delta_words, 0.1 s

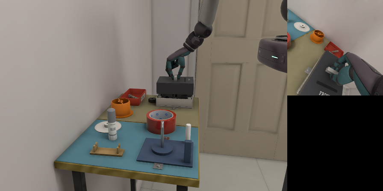R 140 254 1028, 0 100 0, -97 0 23, 8, tips 15 32 125, 24 54 126, 7 56 126, -10 43 56, -22 42 50. Camera 387, -1 32 95, 100 2 0

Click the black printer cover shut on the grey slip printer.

R right 1 down 10 away 1 cw 2 close 8t503522492i497489496m498491495r500499500l501499500
